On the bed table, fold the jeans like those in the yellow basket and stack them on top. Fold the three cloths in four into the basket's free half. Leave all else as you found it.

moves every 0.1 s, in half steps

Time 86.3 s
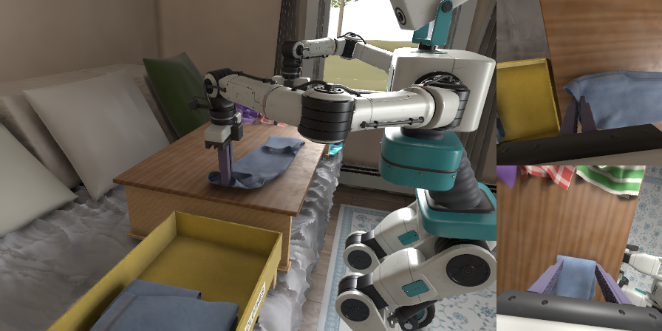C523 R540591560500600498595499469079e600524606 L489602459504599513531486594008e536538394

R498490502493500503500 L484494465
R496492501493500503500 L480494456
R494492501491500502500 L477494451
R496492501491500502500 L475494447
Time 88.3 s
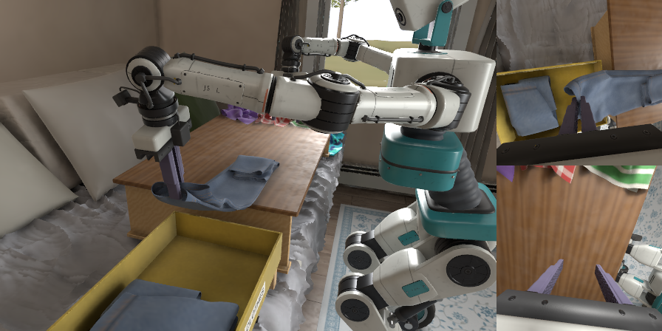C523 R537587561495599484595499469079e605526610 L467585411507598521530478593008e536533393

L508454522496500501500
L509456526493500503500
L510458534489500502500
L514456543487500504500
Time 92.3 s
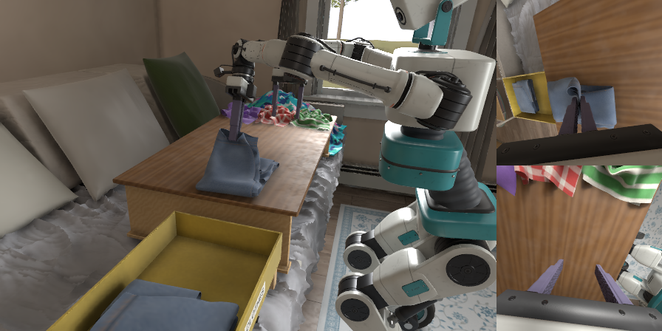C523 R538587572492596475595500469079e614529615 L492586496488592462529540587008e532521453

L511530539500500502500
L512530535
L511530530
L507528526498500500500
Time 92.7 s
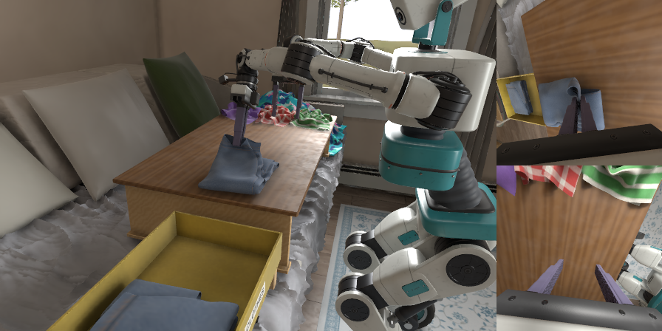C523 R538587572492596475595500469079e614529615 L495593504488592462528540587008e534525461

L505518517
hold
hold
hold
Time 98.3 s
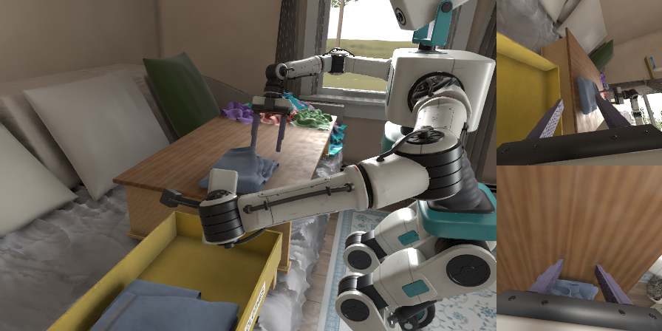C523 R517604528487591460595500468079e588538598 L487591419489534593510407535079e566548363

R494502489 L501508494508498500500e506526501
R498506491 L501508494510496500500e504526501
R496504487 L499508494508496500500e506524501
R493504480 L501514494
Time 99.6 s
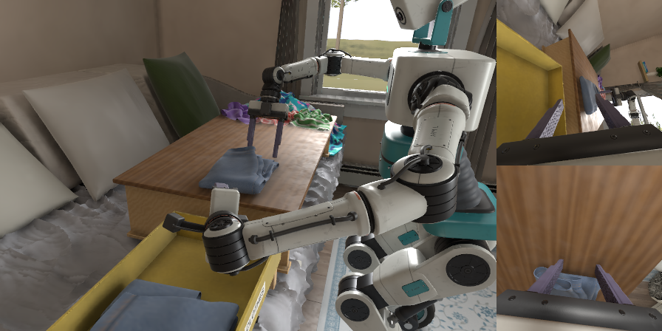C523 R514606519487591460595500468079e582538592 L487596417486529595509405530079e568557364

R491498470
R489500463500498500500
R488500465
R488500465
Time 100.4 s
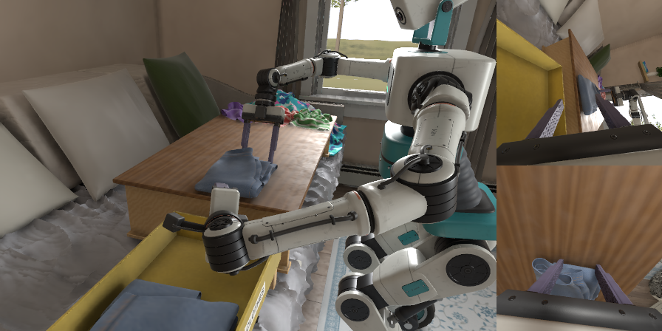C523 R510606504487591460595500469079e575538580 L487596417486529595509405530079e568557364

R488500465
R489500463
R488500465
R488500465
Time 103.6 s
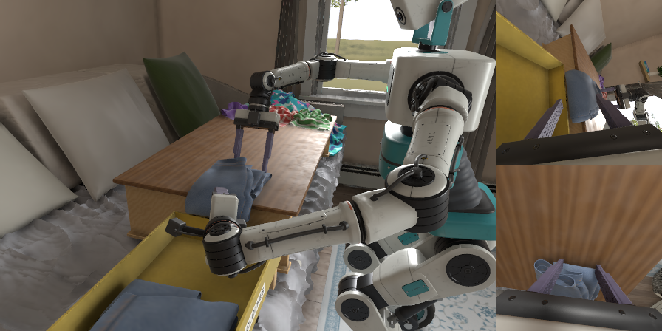C523 R504606488487591460595500469079e569539565 L486603424487528595509405530082e567562366

L499508508e503516505
L500508508
L499504508
L498506510
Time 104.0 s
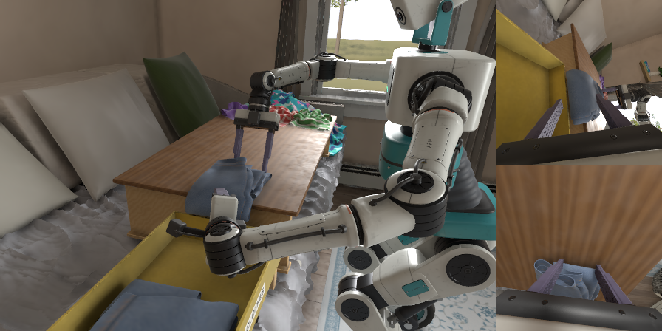C523 R504605488487591460595500469079e569539565 L486604426486528595509405530082e567565367

L498506510
L498506510502502500500
L499508508e498518510
L499508508500500500503e503514505
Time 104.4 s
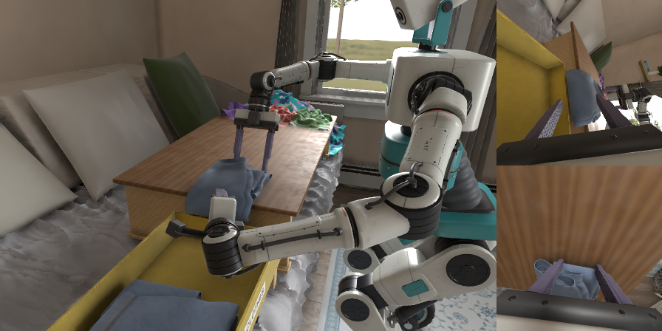C523 R504606488487591460595500469079e569539565 L485606428487528595510405529082e566567368

L500506510e504508503
L500504510e502508502
R500500500 L498504510e501508504
L498504510e501510504
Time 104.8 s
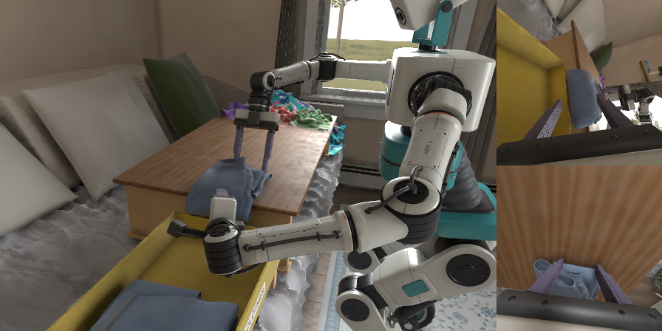C523 R504606488487591460595500469079e569539565 L485607430487528595509405529085e567569369

L498504510
L498506510
L498504510
L500504510e501512504
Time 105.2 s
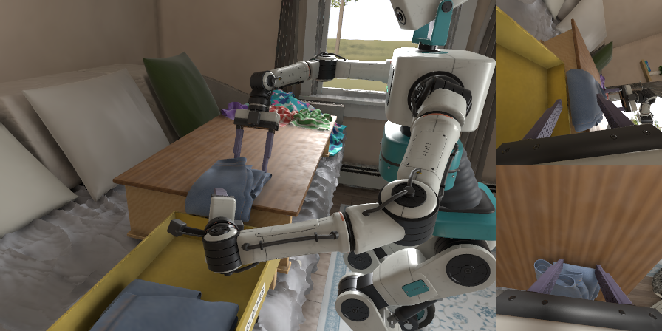C523 R504605488487591460595500469079e569539565 L485608432487528595509405529085e566571370

L500504510e503514507
L498504512e501512506
L498502512e501508504
L498502510e501508504
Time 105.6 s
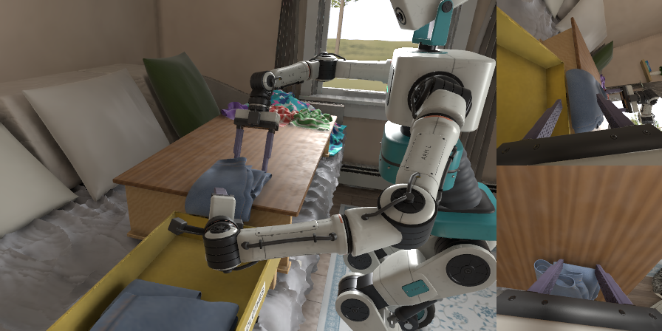C523 R504606488487591460595500469079e569539565 L484609435487528595509405529085e567574371

L500502510
L500502512
L498504510
L498504510
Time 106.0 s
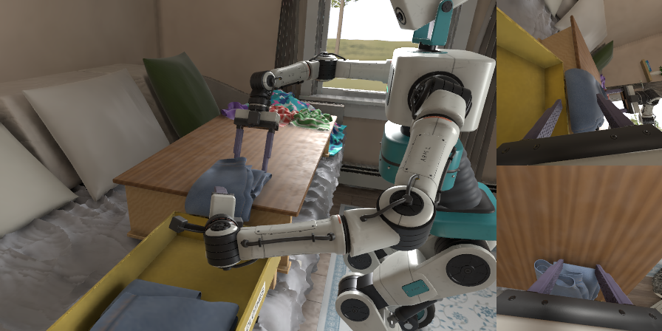C523 R504605488487591460595500469079e569539565 L484609437487528595509405529085e567575372

L498502510
L498502512
L498500512
L500500512
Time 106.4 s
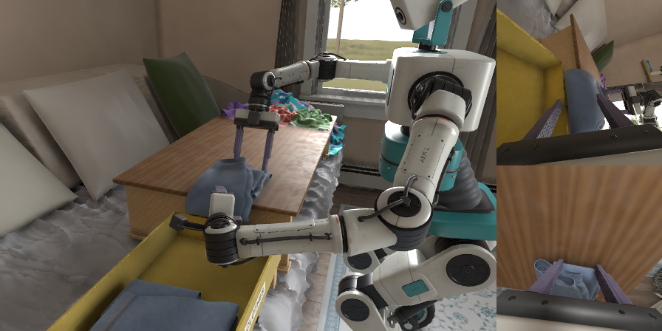C523 R504605488487591460595500469079e569539565 L484610439487528595509405529085e566576372

L500502510
L500502510
L499500508
L499500504
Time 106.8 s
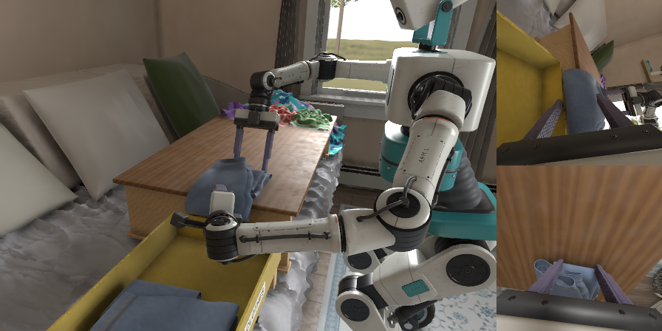C523 R504605488487591460595500469079e569539565 L484610442487528595509405529085e566576373

hold
hold
L500498500
L500494500
L500490500
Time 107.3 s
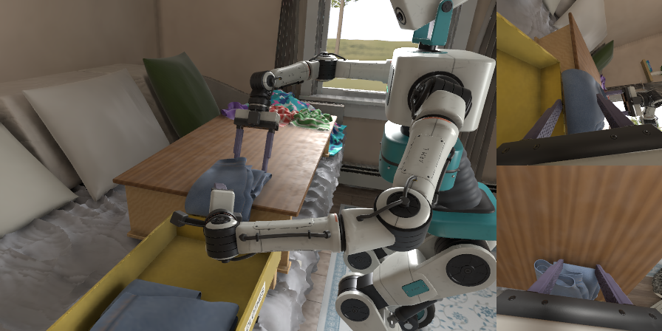C523 R504605488487591460595500469079e569539565 L484609442487528595509405529085e566576373

L500488502
L500488502500500502497
L499490504
L499494508
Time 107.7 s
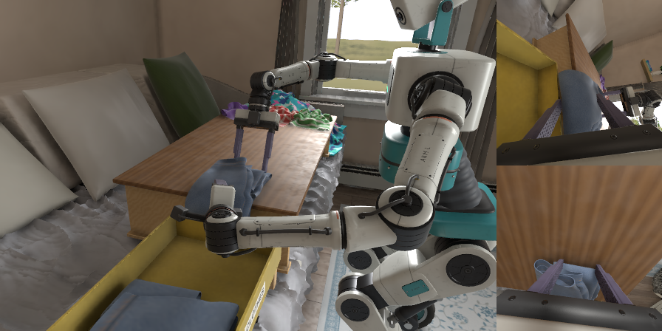C523 R504605488487591460595500469079e569539565 L484607443487528595510405529085e566575372

L500496510
L500498512
L500498510500498500497
L500498512
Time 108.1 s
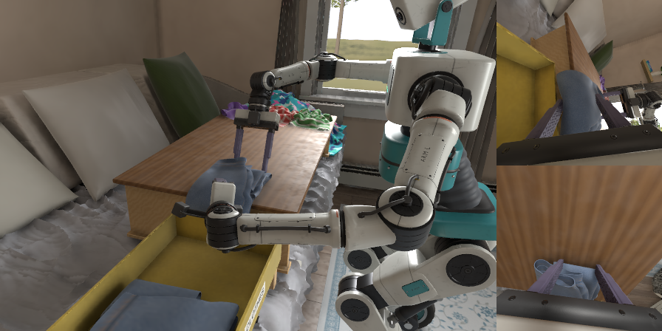C523 R504605488487591460595500469079e569539565 L484606445486528595510405530080e567575372

L498496510500500500495
L499496508
L499494506502500500495
L499492506
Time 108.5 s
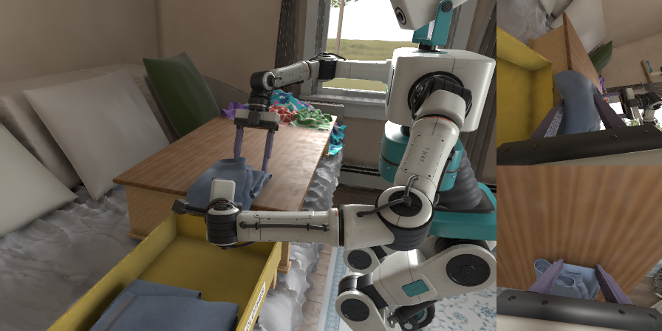C523 R504605488487591460595500469079e569539565 L483605447486528595510405529070e566575372

L499492504500500500495
L499490504
L499490504500500500495
L499488504
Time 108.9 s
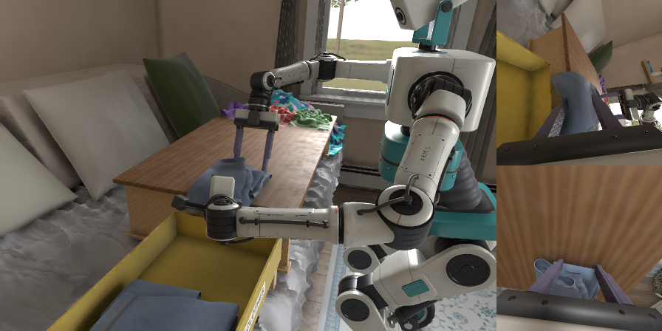C523 R504605488487591460595500469079e569539565 L483603447486529595510405530061e566574372

L499486504
hold
hold
hold
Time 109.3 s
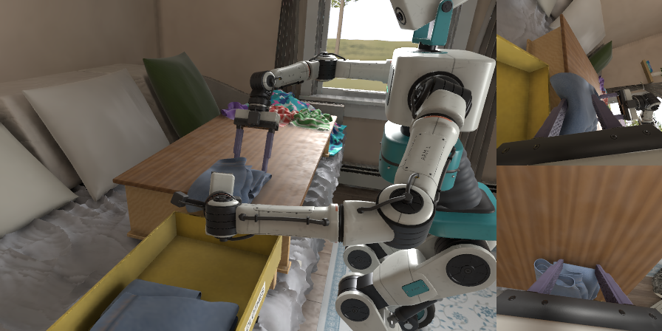C523 R504605488487591460595500469079e569539565 L483602447486529595510405530061e566574371

R504498511 L502504498502500498504
R508496524498500500500 L501512494502500498509
R508496532 L501516492
R512494535 L502516490502502498507
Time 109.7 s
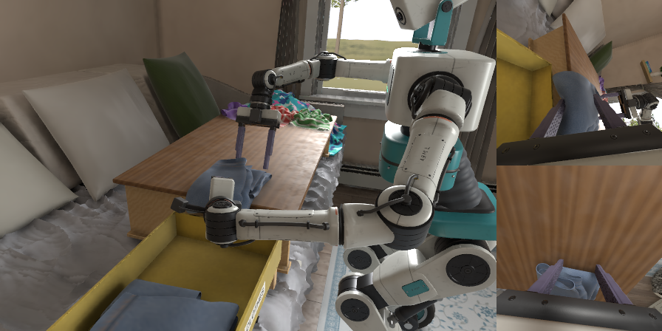C523 R506605493487590459595500469079e570539570 L483605446487528595509405529075e566575372

R517486542 L501514486
R520478546 L501514484500500500505
R523472551 L503512482
R524470555502500498497e528476548 L504508478
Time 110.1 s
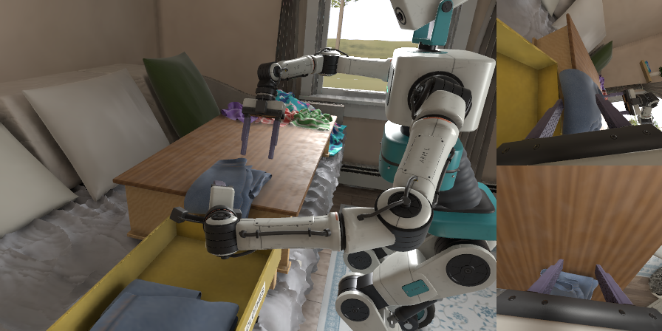C523 R510599504486590459595500469079e575536580 L484607442487527595509405529080e566576372

R525468560505500497500e527470542 L503502474
R527468560509500496500 L504498468
R529468564511498496500 L503492462e502484490
R530468567509498496500 L505488454e502480488
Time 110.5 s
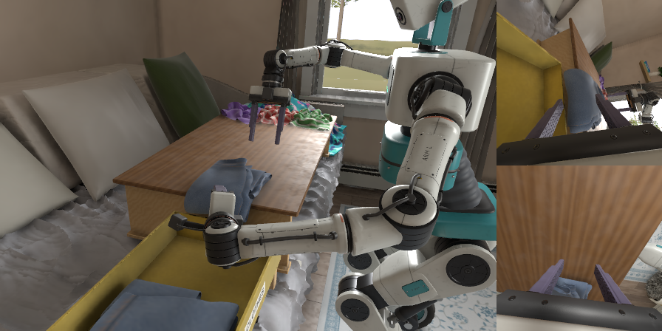C523 R517592518489593465595500469076e581530589 L484606434487527595509405529080e567574371

R531466571509500496494 L506484448e502480488
R532468569511500496500 L506482448
R521480542 L502488466
R506494513 L500496490
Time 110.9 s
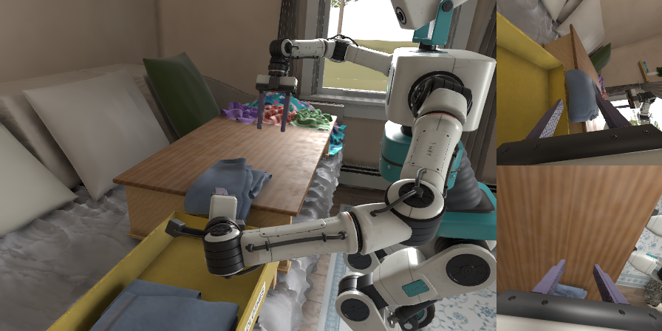C523 R522587529490595470595500469070e588526596 L485603425487527595509405529080e568570369

hold
hold
R511490527507504497500 L502474500489500504500
R520482555513508494496 L500448500478500508503
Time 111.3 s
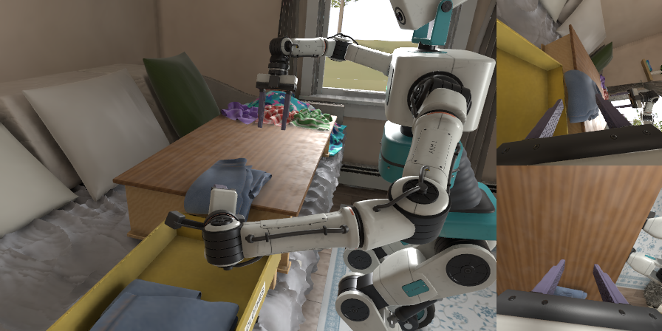C523 R523585533491596473595500467070e588525597 L485599425486532594511407534080e568568367

R525478564516510493500 L502436502474500509500
R525480562516510493494 L501442504474500507500
R525480560516508493500 L501446504476500508500
R523480559516508493500 L503450505476500510500
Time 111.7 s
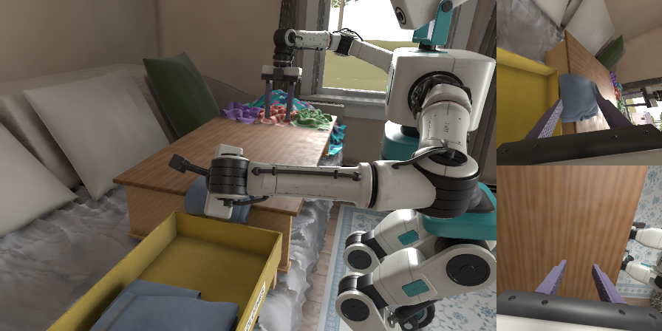C523 R529581547495599485592499461064e593520600 L486587426483549585517416552083e571553361

R524484557518510493500 L503458505474500509500
R524484557518510493496 L501464506476500510500
R524486555516508493500 L501474506476500508500
R522488555514510492500 L502486509474500507500
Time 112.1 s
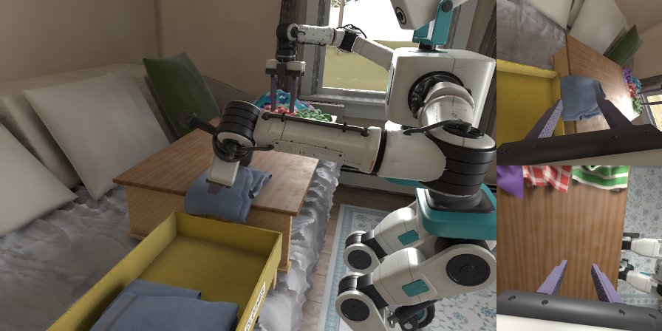C523 R534577560499600497589500454060e597517602 L486580428480564574522429567083e573544359

R524490555509510496500e524486513 L505494517472500509500
R524490555504512499500 L505498525469500513500
R528490558502514498500 L505500540467500512500
R527490560500512498496 L505502552465500512500
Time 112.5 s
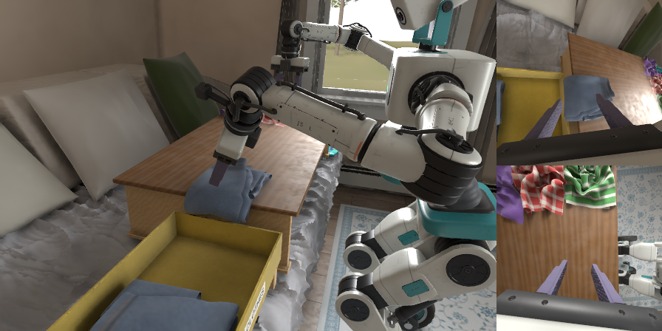C523 R540575572500600500584500446060e604515606 L487580435474578557527450582083e570548361

R527492562500512500500 L504502564465500512500
R529492562500514500495 L507500572467500512500
R529492560500514500500 L507500581467500512500
R528492556500512498500 L507502585467500512500
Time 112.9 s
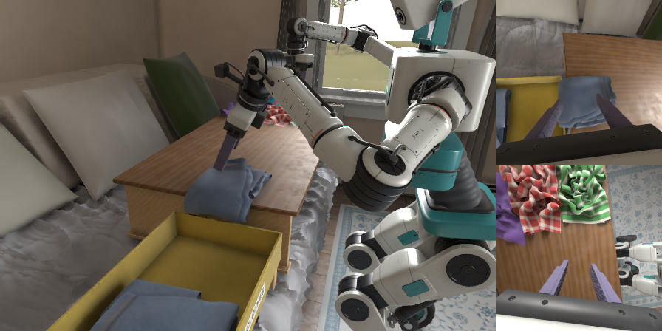C523 R546573586500600500578500438055e614517612 L489580452466587535531475592083e554558374

R525494551500512498500 L507502585465500512500
R523496549500512500497 L509502583465500512500e422492599
R519496542502512500500 L509502581467500512500e434468593
R516496532502514500500 L510502575468500510500e445456589
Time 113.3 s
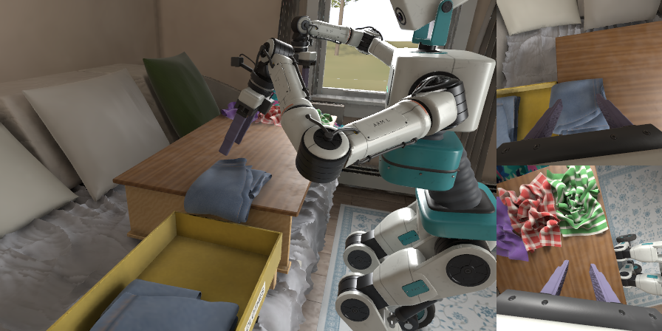C523 R551572596500600500572500430052e621519615 L491580470458590511531503595083e536557396

R512496523500514500500 L509504563468500510500e455450589
R507498516500512500500 L510504555470500511500e465446577
R503500507e502496498 L510512545482500507500e480460555
L508522536e491480529
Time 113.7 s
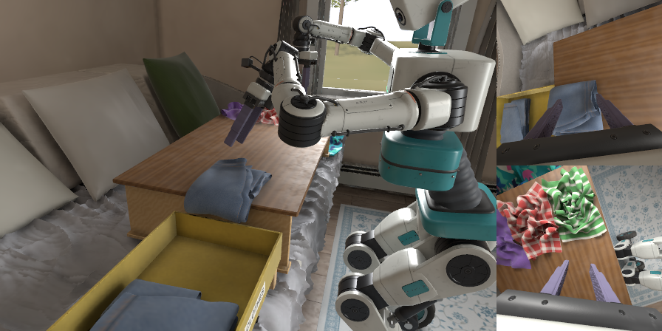C523 R552572599500600500567500426052e624519616 L493582481452588494530523593083e528546413

R498498498500500500500 L507534530500502500500e497488516
L507538526e497494514
L507524518e499496508
L503510505
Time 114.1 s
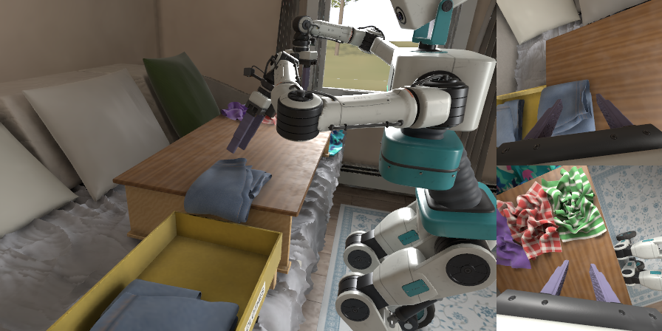C523 R552572598500600500567500426052e624518616 L494588486452588494530523593083e528544416

hold
hold
L498512500
L498522500502500498500
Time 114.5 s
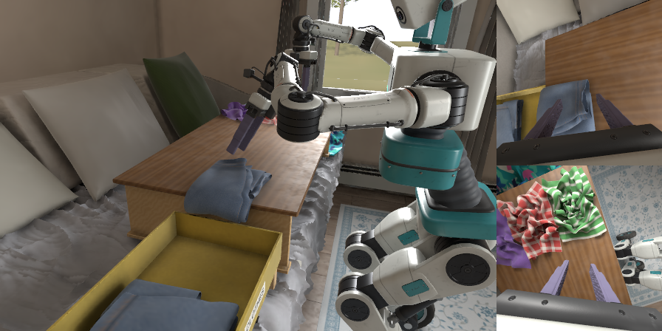C523 R552572598500600500567500426052e624518616 L494590486452588495531522593083e528545416

L500526498504500499500
L500526498
L500526500502500498500
L500526500502500498500
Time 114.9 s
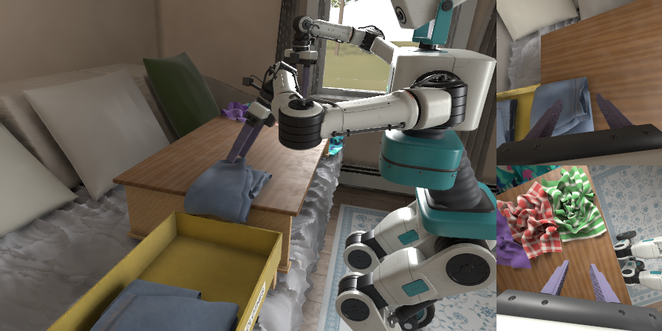C523 R552572598500600500567500426052e624518616 L494596485453588497530520593083e529548414

L498526500
L498526500504500501500
L500526498504500499500
L500524498
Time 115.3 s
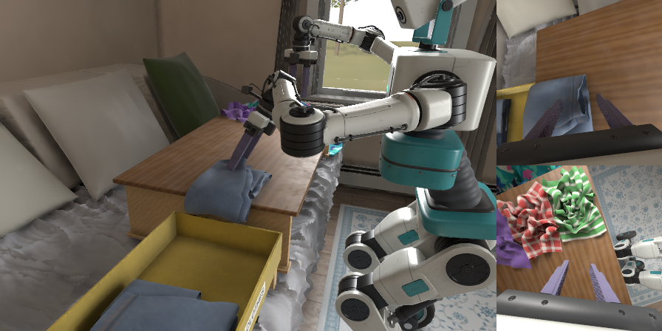C523 R552572598500600500567500426052e624518616 L494602485454589499531517594083e529551412

L500514500
hold
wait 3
L500502500
L500504500
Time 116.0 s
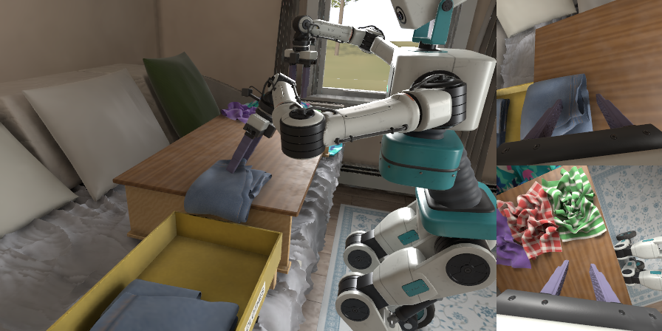C523 R552572598500600500567500426052e624518616 L494603485454589499531517594083e530552412

L500504500
L500504500
hold
L500504500
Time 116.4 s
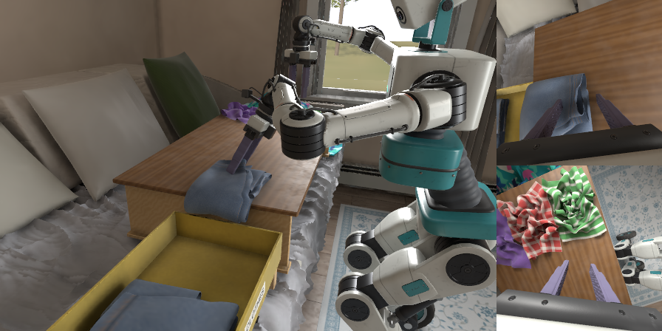C523 R552572598500600500567500426052e624518616 L494603485454589499531517594083e530553412

hold
L498504500500500500495
hold
L498502498498500502488
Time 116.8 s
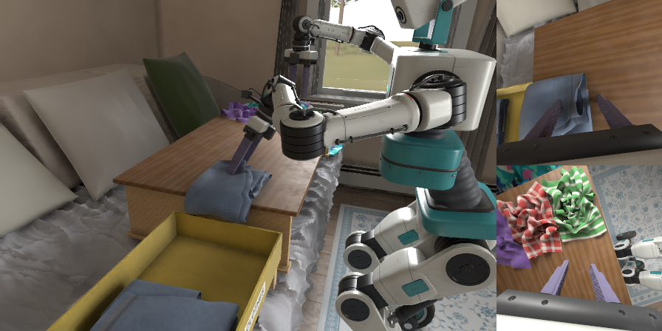C523 R552572598500600500567500426052e624518616 L494604485454589498531518594083e530553412

L499502494
L497502493498500502491
L498502491496500501500
L498502491496500501494
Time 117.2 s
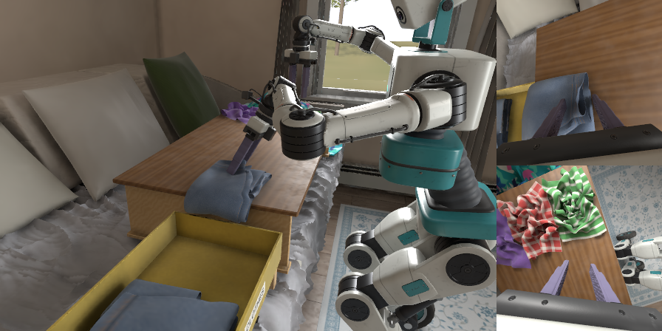C523 R552572598500600500567500426052e624518616 L493604484452588496530521593065e530553412

L498502491496500501500
L498502491496500501493
L498504491494500501500
L497504493494500501493
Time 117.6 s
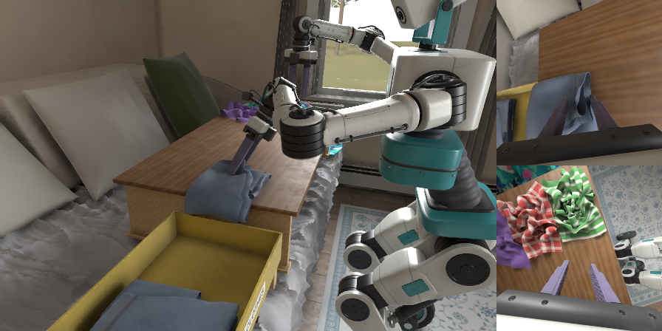C523 R552572598500600500567500426052e624518616 L493604482451587493530525592053e530552412

L497504493493498503500
L497504493493498503493
L496504491491500502500
R500500500 L498504491491500502493
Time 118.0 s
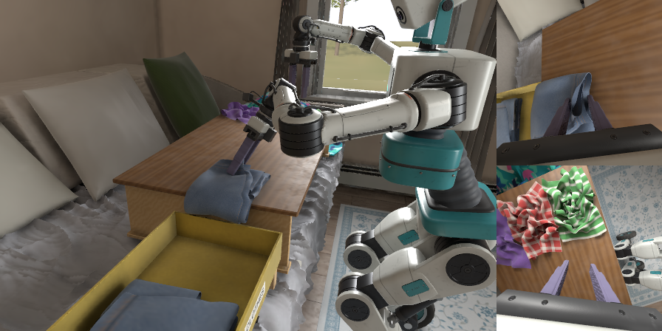C523 R552572598500600500567500426052e624518616 L492604481450585488529530591041e529552414

L496504489491500502500
L497504493491500502490
L497504493494500501500
L497506493494500501490
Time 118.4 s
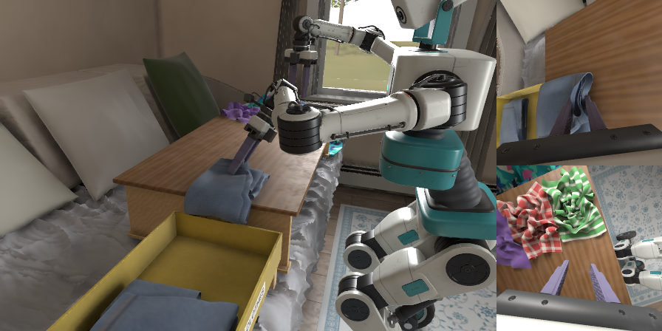C523 R552572598500600500567500426052e624518616 L492604479448584483529536589028e529552416

L498506491496500501490
L499506494496500499490
L499506494496498499490
L499506496498498500490
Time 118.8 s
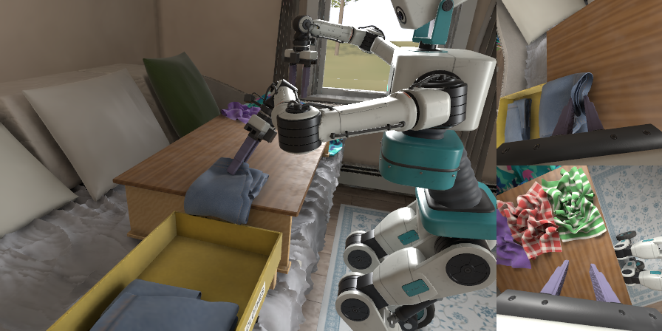C523 R552572598500600500567500426052e624518616 L491604478447583481528539588022e528551416

L499506496500500498490
L499506496500500498490
hold
hold
